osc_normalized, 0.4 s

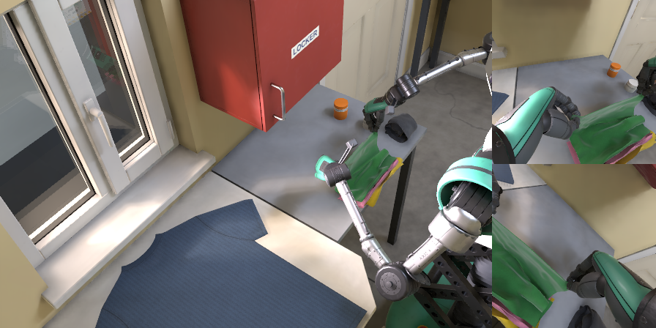R 497 -118 885, -9 0 -100, 99 13 -9, 0, tips 15 41 125, 21 52 126, 4 47 125, -12 47 122, -27 49 109. L 495 109 884, -13 -61 -78, -99 9 9, 0, tips 15 -42 122, 21 -55 125, 4 -56 124, -12 -52 122, -28 -54 109. Base. Camera -88 1105 2169, 48 -48 -73, -77 -63 -9

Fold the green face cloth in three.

[-0.111, -0.001, 0.224, -0.010, 0.082, 0.000, 1.00, 0.000, 0.000, 0.000, 0.000, 0.000, 0.000, 0.000, 0.000, 0.000, 0.000, 0.000, 0.000, 0.000, 0.000, 0.000, -0.100, 0.000, 0.224, 0.002, 0.082, 0.002, 1.00, 0.000, 0.000, 0.000, 0.000, 0.000, 0.000, 0.000, 0.000, 0.000, 0.000, 0.000, 0.000, 0.000, 0.000, 0.000, 0.000, 0.000, 0.000]
